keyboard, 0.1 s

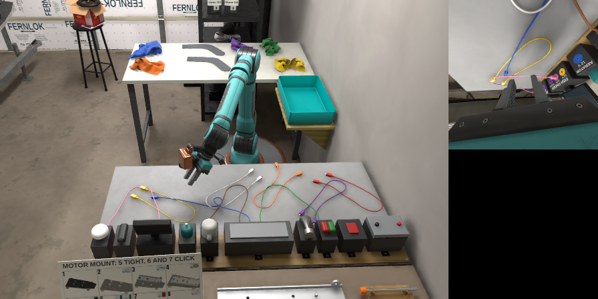R -133 1075 1071, -51 81 -28, 47 -1 -88, 32. Camera 1209, 1 65 76, 100 -1 0

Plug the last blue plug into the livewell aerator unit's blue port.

> a23 f2 w1 e6
